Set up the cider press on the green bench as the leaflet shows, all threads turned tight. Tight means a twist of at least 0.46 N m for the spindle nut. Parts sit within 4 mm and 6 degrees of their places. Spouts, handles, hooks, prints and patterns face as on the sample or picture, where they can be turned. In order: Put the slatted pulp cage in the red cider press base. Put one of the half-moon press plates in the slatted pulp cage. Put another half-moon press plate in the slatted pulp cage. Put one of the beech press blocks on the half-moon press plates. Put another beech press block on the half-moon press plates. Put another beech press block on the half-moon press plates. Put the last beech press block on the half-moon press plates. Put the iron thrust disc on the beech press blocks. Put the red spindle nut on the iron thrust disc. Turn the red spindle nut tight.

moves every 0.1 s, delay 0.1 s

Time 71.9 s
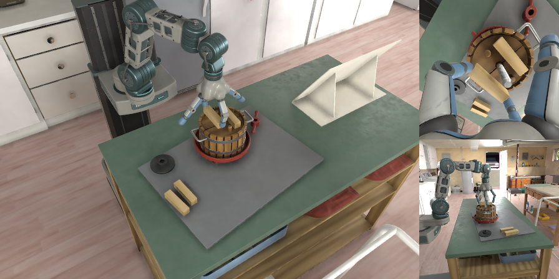C546 R499695473500600500550500414099t500443657i622500640m500560658r374500637e440623514

R502506503
R503509503500501500500
R502511502500502500500
R501512501
R500512501
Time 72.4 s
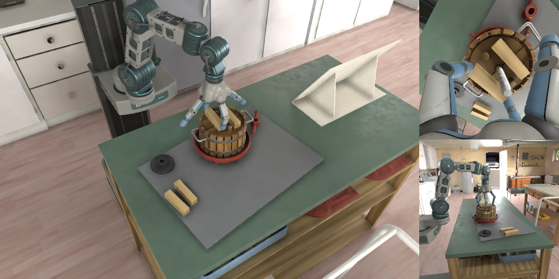C546 R500699474500600500548500412099t500443657i622500640m500560658r374500637e441623514

R500510500
R500509500
R500506500
R500504500
hold
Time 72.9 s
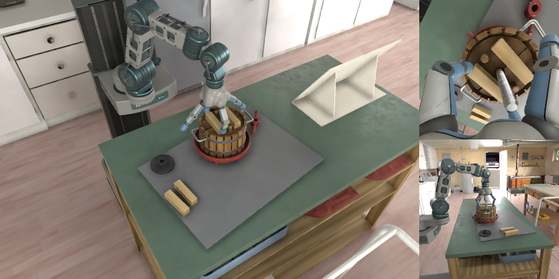C546 R500704474500600500548500412099t500443657i622500640m500560658r374500637e442624513

R500501500
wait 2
Rt500490500m500510500
Rt500482499m500514499
Rt500476498m500517498
Rt500490499m500510499
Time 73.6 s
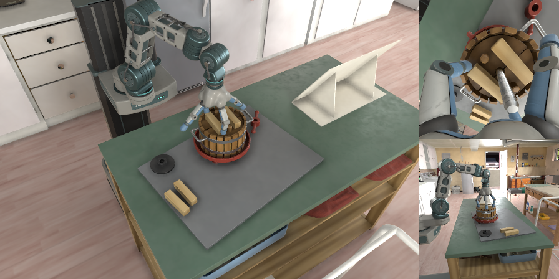C546 R500704474500600500548500412111t500435657i622500640m500565658r374500637e442624513

Rt500504501m500501500
Rt500511502m500496501
Rt500509501
hold
hold
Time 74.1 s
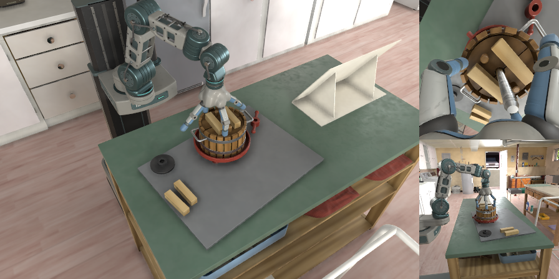C546 R500704474500600500548500412121t500432658i622500640m500572657r374500637e442624513

hold
hold
R499487500
R498475497
R493470485
R487474470500498500500
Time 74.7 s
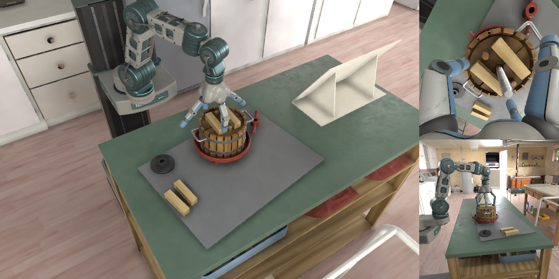C546 R499697473500600500548500412119t500433657i622500640m500571658r374500637e441623514

R480487457500497500500
R477500452500496500500
R477509451500496500500
R478514451500496500500
R478517452499496500500
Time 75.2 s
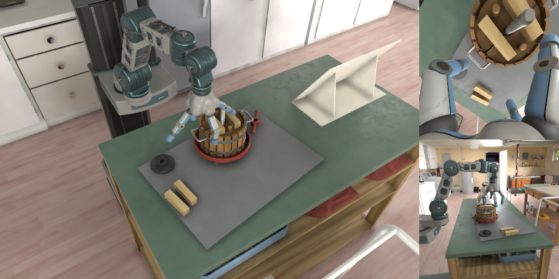C546 R489695450500600501554501416119t500434657i622500640m500571658r374500637e440626504

R478520453499497500500
R479525455499497500500
R481530458499496500500
R483535463499496500500
R486539470499497500500
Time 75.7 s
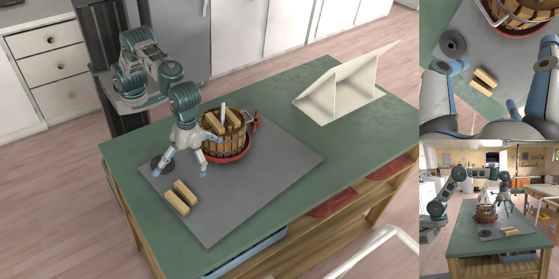C546 R478708426500600500559501420119t500434657i622500640m500571658r374500637e439635488

R490539478499497500500
R494536487
R497528494500498499500
R499520498
R500512499
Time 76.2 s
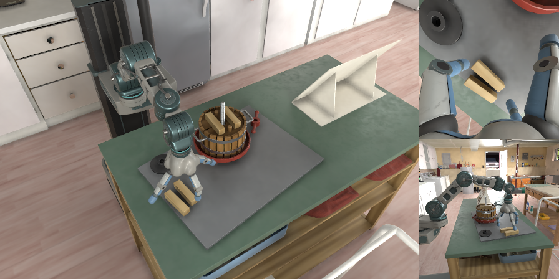C546 R474726418500600501563500422119t500434657i622500640m500571658r374500637e439643479

R501507500
hold
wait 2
Rt500496500r499500499
Rr500500499
hold
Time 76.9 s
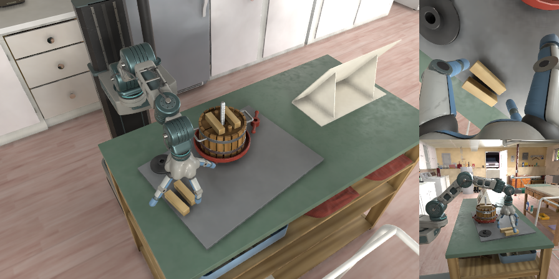C546 R474728418500600500563500422119t500433657i622500640m500571658r374500637e440644478

Rr502500501
Rr503500503
Rr502500502
hold
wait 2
R499507500
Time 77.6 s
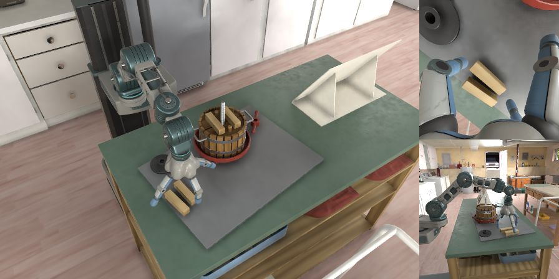C546 R474728418500600500563500422123t500430657i622500640m500571658r378500639e440643478

R499514501
R499516501
R500513500
R500509500
R500506500
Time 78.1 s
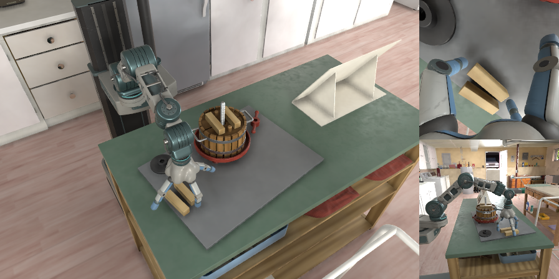C546 R474734418500600500563500422123t500430657i622500640m500571658r378500639e440645477

R500503500
hold
hold
Rt500512500m500489500
Rm500486500
Rm500487500
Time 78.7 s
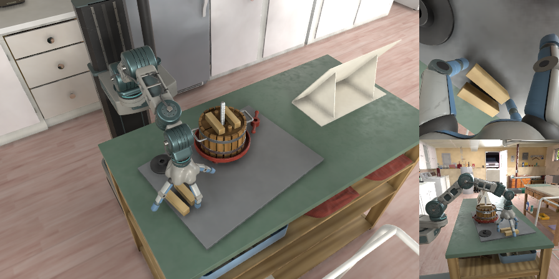C546 R474736418500600500563500422113t500435658i622500640m500567658r378500639e440645477

Rt500504500m500492500
Rt500503500m500492500
Rt500505500m500489499
Rt500507500m500486498
Rt500509499m500485498
Rt500511499m500483498
Rt500513499m500483498
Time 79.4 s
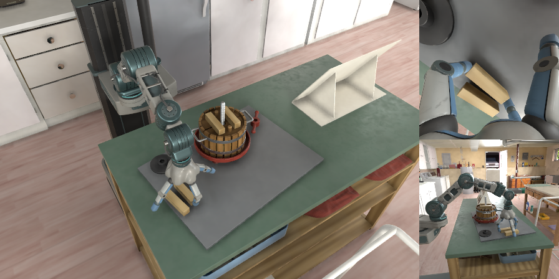C546 R474736418500600500563500422099t500440657i622500640m500558657r378500639e440645477

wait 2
R500488500500501500500
R501475501500502500500
R502464503499507500500
R504460506500513501500
R506463508500517501500
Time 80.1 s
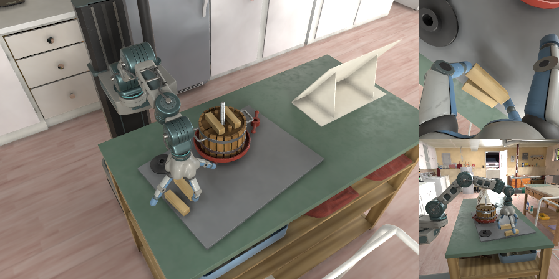C546 R474727418500600500559499420099t500441657i622500640m500558658r378500639e440642479

R507469509500518500500
R508474512500519500500
R509475513501519500500
R511477515501518500500
R512479516500518500500
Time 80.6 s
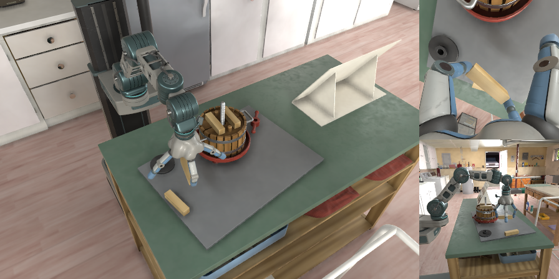C546 R478710424500600500530500405099t500441657i622500640m500558658r378500639e441637485

R513480518500518500500
R514481519500518500500
R514483520500518500500
R515484520500519500500e504494512
R516485521501519500500
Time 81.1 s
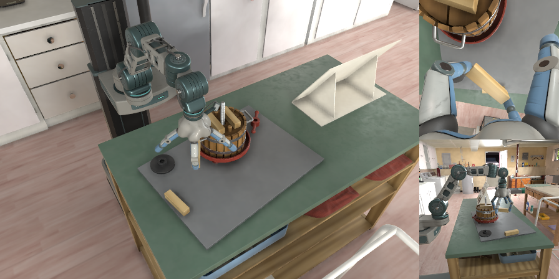C546 R485700433500600500497500400099t500441657i622500640m500558658r378500639e444633493

R515487521501518500500
R516488522500518500500
R516489523500518500500
R516489523500518500500
R516490522500518500500
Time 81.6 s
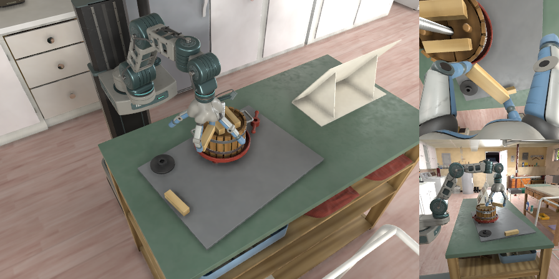C546 R493693445500600500463500407099t500441657i622500640m500558658r378500639e447630500

R517490523500518500500
R517491523501518500500
R517492523501518500500
R517494523500518500500
R517496524500518500500
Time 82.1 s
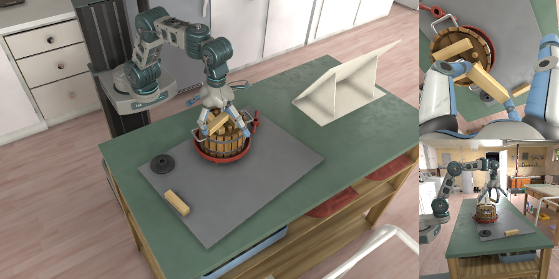C546 R502688457500600500435500424099t500441657i622500640m500558658r378500639e451628507

R516498523500517500500
R515503521500515500500
R513508518500512500500
R509511513500508500500
R505512507500504500500
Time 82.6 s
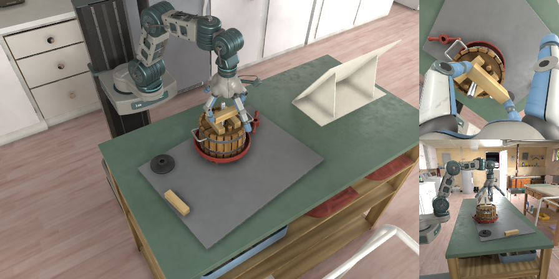C546 R510689468500600500416500446099t500441657i622500640m500558658r378500639e455627514

R502510503
R501506501
hold
hold
hold
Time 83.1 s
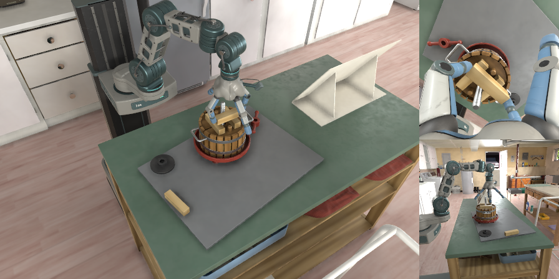C546 R512693470500600500414500449099t500441657i622500640m500558658r378500639e456626515

R498502502500501500500
R497504503500502500500
R497507503
R498509502500501500500
R499509501
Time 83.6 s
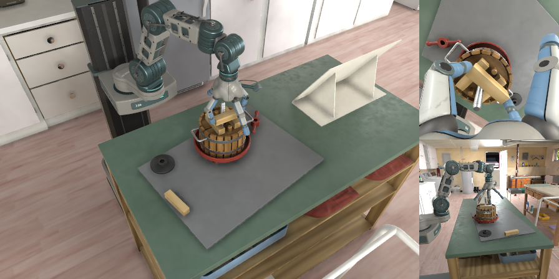C546 R511695471500600500413500451099t500441657i622500640m500558658r378500639e455626516

R500508500
R500506500
R500504500
hold
hold
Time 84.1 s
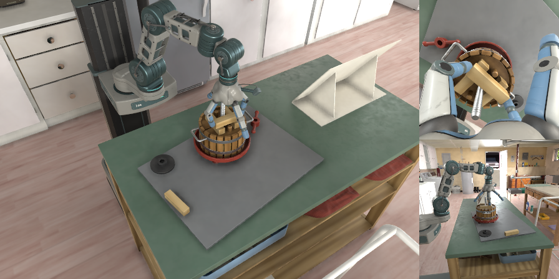C546 R511699471500600500413500451099t500441657i622500640m500558658r378500639e455626516

hold
Rt500481499m500514500
Rt500473497m500518499
Rt500469495
Rt500491499m500510499
Rt500508502m500500501
Rt500514503m500496501
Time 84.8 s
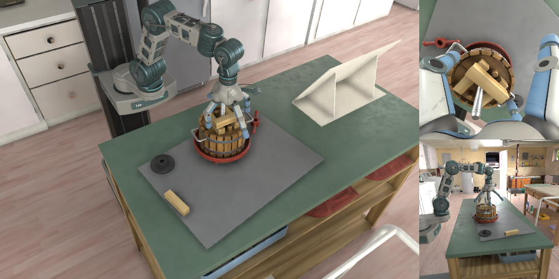C546 R511699471500600500413500451143t500412654i622500640m500574657r378500639e455626516

Rt500510502
Rt500505501
hold
Rt500501500
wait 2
R500488499
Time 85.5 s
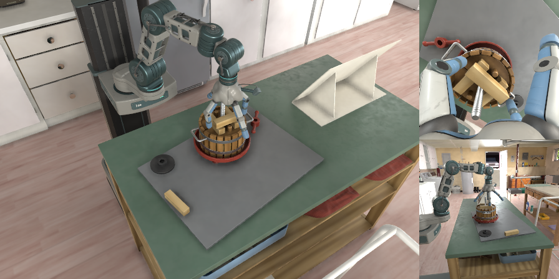C546 R511699471500600500413500451125t500427658i622500640m500571658r378500639e455626516

R497476496500501500500
R488477483499505499500
R478487469499510498500
R474497462499515498500
R475504463499518498500
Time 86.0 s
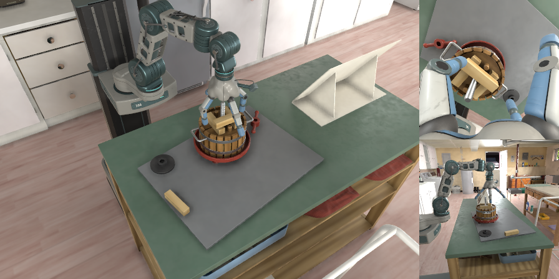C546 R506691465501600499409500458125t500427658i622500640m500571658r378500639e452626514

R477508466499519499500
R477509467499520499500
R476510466499520499500
R477511467500519500500
R478512467500519500500
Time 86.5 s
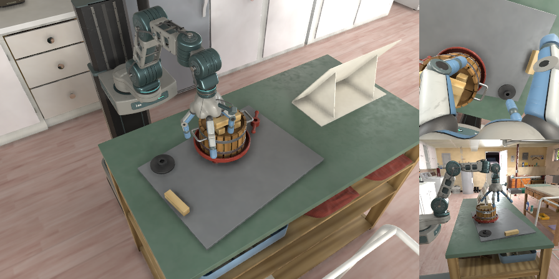C546 R493694446503600497400502491125t500427658i622500640m500571658r378500639e448627506

R478512467500519500500
R477513467500519499500
R477515467500519499500
R478517468500519500500
R479518469499520500500
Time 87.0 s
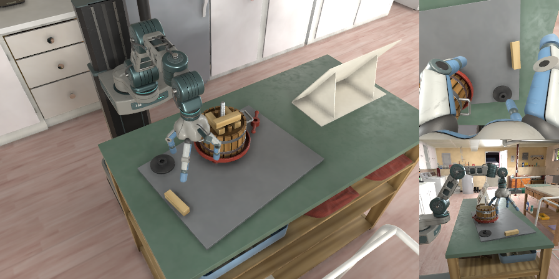C546 R482701429502600497403503526125t500427658i622500640m500571658r378500639e446633494

R480520471499519500500
R480523472500519499500
R483526474501519500500
R485528477501518500500
R489529482501515501500
